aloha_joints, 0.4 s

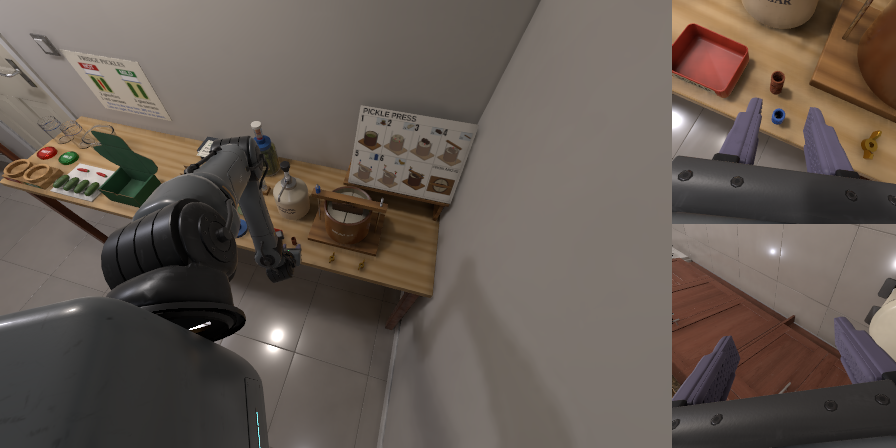R joints 1 34 -69 86 -70 -34 -139, -33 -165 849, -63 10 -77, 76 -8 -64, 94. L joints 19 68 -107 92 12 -68 -19, 138 575 886, 19 69 -70, 96 -27 0, 43. Torso joints 762. Base. Head 75 57. Camera 178 67 1802, 14 52 -84, 97 -25 0
[0.326, 1.183, -1.876, 1.610, 0.214, -1.184, -0.337, 0.45, 0.012, 0.599, -1.204, 1.500, -1.222, -0.589, -2.431, 1.00, 0.762, 0.000, 0.000, 0.000, 1.315, 0.998]

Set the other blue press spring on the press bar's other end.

[0.285, 1.108, -1.843, 1.481, 0.179, -1.130, -0.294, 0.45, 0.012, 0.599, -1.204, 1.500, -1.221, -0.588, -2.431, 1.00, 0.762, 0.000, 0.000, 0.000, 1.313, 0.998]
